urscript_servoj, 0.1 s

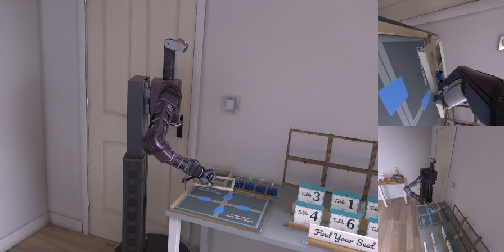R joints -25 64 -29 115 -46 -1 35, 320 -212 79, 65 -2 -76, 19 97 14, 2, tips 13 27 105, 14 45 106, 5 38 53, -8 36 47, -18 35 43. Torso joints 759. Base. Camera 170 -1879 838, 0 97 -26, 100 1 6
servoj([-0.4430, 1.1133, -0.5008, 2.0126, -0.8069, -0.0092, 0.6048])
rq_move(250)
set_thumb([0.013, 0.027, 0.105])
set_index([0.014, 0.045, 0.106])
set_middle([0.005, 0.038, 0.053])
set_ring([-0.008, 0.036, 0.047])
set_little([-0.018, 0.035, 0.043])
set_torso([0.759])
set_base([0.000, 0.000, 0.0000])

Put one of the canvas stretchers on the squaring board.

servoj([-0.6780, 0.9894, -0.2772, 2.0212, -0.8387, -0.0286, 0.5751])
rq_move(254)
set_thumb([0.015, 0.039, 0.101])
set_index([0.015, 0.034, 0.103])
set_little([-0.018, 0.034, 0.044])
set_base([0.000, 0.000, -0.0002])
